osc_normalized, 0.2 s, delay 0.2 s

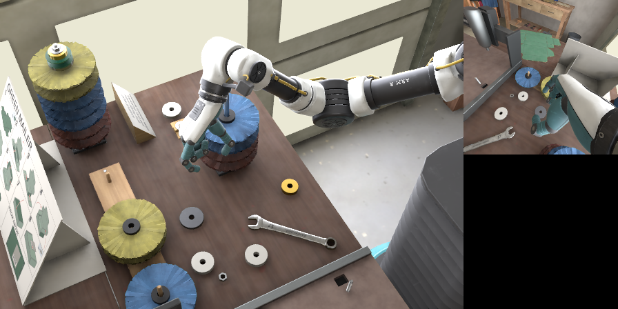R 585 -306 232, -11 40 -91, 99 15 -5, 36, tips 15 12 112, 15 82 113, 6 44 74, -10 40 66, -21 39 59. Base. Camera 853 365 1242, -25 -54 -81, -90 43 0

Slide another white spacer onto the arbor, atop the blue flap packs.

[-0.050, 0.182, -0.214, 0.041, -0.020, -0.026, 0.25, 0.000, 0.000, 0.000, 0.000, 0.000, 0.000, 0.000, 0.000, 0.000, 0.000, 0.000, 0.000, 0.000, 0.000, 0.000, 0.000, 0.000, 0.000]
